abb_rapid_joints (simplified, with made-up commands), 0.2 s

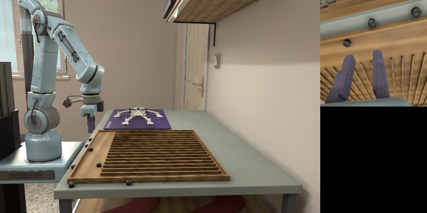R joints 12 5 -30 128 -11 56 -59, 318 -213 939, 0 1 -100, -1 100 1, 28. Torso joints 405. Base. Camera 495 -1087 1173, 8 98 -18, 100 -7 2
MoveAbsJ [11.9,4.8,-29.5,127.6,-11.4,56.4,-59.3], v10, fine, tool0;
g_MoveTo 27.9;
Set_torso [404.8];
Set_base [0.0,0.0,0.0];

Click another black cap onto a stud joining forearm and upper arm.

MoveAbsJ [16.5,7.5,-31.7,125.7,-9.4,55.9,-67.0], v300, fine, tool0;
